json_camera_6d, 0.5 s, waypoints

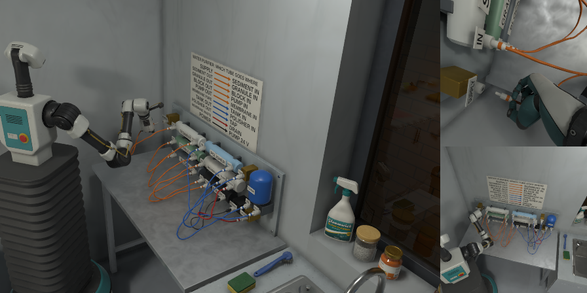R -404 -122 2290, -13 -2 99, 23 97 5, 0, tips 18 37 107, 20 53 108, 6 45 63, -10 43 56, -22 42 51. Base. Camera 1970, 5 -90 -44
{"arm": {"position": [-0.404, -0.122, 2.290], "rotation": [0.965, -0.232, 0.122, 0.228, 0.973, 0.047], "gripper": 0.000, "thumb": [0.018, 0.037, 0.107], "index": [0.020, 0.053, 0.108], "middle": [0.006, 0.045, 0.063], "ring": [-0.010, 0.043, 0.056], "little": [-0.022, 0.042, 0.051]}, "base": [0.000, 0.000, 0.000]}

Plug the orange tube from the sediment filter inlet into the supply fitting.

{"arm": {"position": [-0.393, -0.127, 2.295], "rotation": [0.966, -0.226, 0.129, 0.222, 0.974, 0.045], "gripper": 0.000, "thumb": [0.018, 0.043, 0.103], "index": [0.020, 0.047, 0.104], "middle": [0.006, 0.045, 0.062], "ring": [-0.011, 0.043, 0.056], "little": [-0.021, 0.041, 0.052]}, "base": [0.000, 0.000, 0.000]}
